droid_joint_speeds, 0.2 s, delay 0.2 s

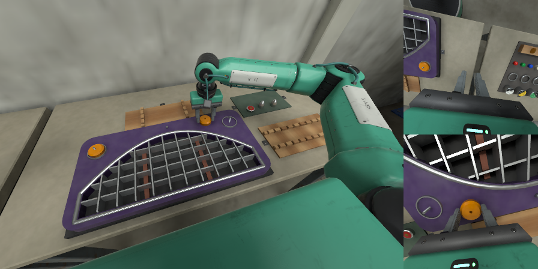R joints 88 42 -86 109 -90 93 -107, 546 -165 915, -1 1 -100, 11 99 1, 49. L joints 149 83 -121 113 -73 113 32, 413 483 1107, 0 0 -100, -1 100 0, 22. Torso joints 556. Base. Head -17 50. Camera 128 -21 1343, 61 -19 -77, -29 -96 0

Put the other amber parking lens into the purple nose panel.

[0.07, 0.00, 0.05, 0.00, 0.08, 0.08, 0.00, 0.64, 0.00, 0.00, 0.00, 0.00, 0.00, 0.00, 0.00, 0.80, 0.000, 0.000, 0.000, 0.00, 0.00, 0.00]
